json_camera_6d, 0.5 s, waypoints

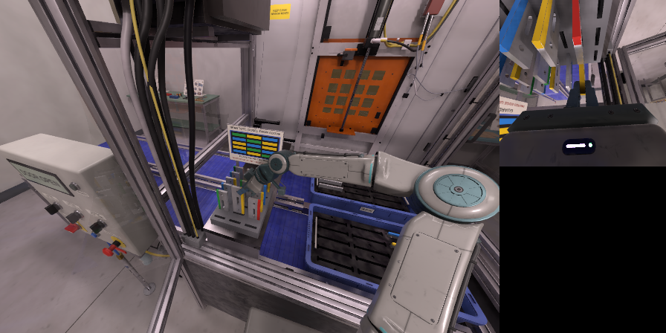R -33 96 669, -61 50 62, -33 55 -77, 9. Base. Head 16 35. Camera 1615, 0 -81 -58
{"arm": {"position": [-0.033, 0.096, 0.669], "rotation": [0.722, 0.671, 0.169, -0.333, 0.551, -0.765], "gripper": 0.009}, "base": [0.000, 0.000, 0.000], "head": [0.280, 0.619]}

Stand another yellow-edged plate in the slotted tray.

{"arm": {"position": [0.019, 0.120, 0.604], "rotation": [0.786, 0.611, 0.095, -0.334, 0.549, -0.766], "gripper": 0.000}, "base": [0.000, 0.000, 0.000], "head": [0.279, 0.619]}
